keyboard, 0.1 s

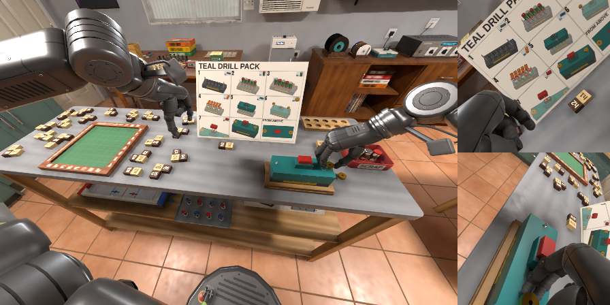R 286 362 283, 1 100 -1, -97 1 24, 17, tips 15 30 124, 24 61 125, 6 62 126, -10 40 61, -21 40 55. L -135 248 346, 0 100 0, -31 0 -95, 39, tips 15 -9 124, 15 -83 125, 7 -43 74, -10 -40 66, -22 -39 60. Base. Head 18 40. Camera 419, -3 73 69, 100 4 0

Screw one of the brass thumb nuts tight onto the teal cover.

R> w1 e9 x15 ring 0 0 -1 little 0 1 -1
